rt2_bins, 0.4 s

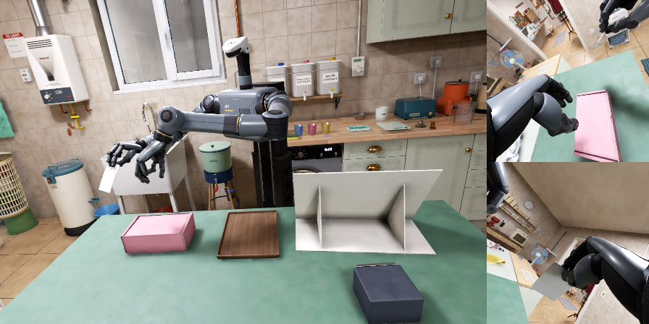R 689 -168 279, 81 10 -58, 57 9 82, 0, tips 17 42 122, 24 54 124, 6 55 124, -14 43 56. L 652 58 261, -3 1 -100, -93 38 3, 35, tips 17 -22 123, 26 -73 124, 6 -73 125, -13 -40 66. Base. Camera 1075 918 614, -67 -65 -35, -66 74 -10

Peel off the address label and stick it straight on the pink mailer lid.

0 122 191 100 128 126 172 255 128 128 128 128 128 128 128 128 128 128 128 128 148 178 88 127 126 107 165 128 128 128 128 129 128 128 129 128 128 128 128 128 128 128
